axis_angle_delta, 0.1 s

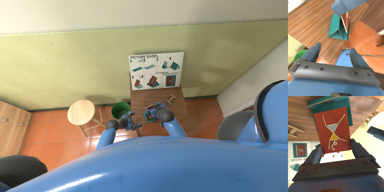R 392 -130 890, 60 18 -78, -29 96 -1, 89. L 336 -4 834, 24 -64 -73, -94 -35 0, 94. Base. Camera 91 -12 1701, 44 -8 -89, -19 -98 0

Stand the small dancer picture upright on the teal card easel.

right position: 0.1 0.3 -0.7; rotation: 0.16 -0.31 0.94 3.3; gripper: 8.4
left position: 0.0 0.0 0.0
base: 0.0 0.0 0.0
